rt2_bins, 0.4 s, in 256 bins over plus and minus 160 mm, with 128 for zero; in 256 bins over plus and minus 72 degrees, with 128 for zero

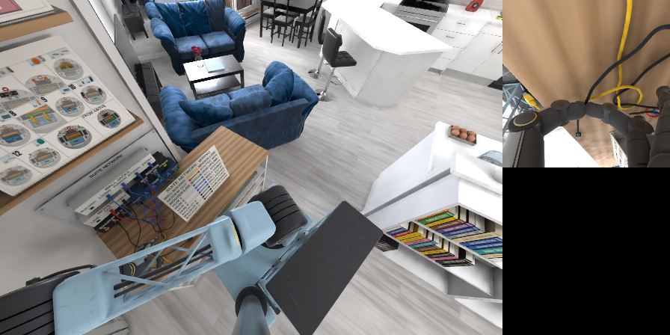R 388 487 858, 15 -36 -92, 98 -5 18, 0, tips 0 -12 159, 30 113 166, 0 7 162, -30 94 176. Base. Camera -7 158 1899, 41 -35 -84, -65 -76 0

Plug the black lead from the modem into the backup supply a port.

0 126 129 128 128 128 128 255 128 128 128 128 120 133 128 128 128 128 128 128 128 128 128
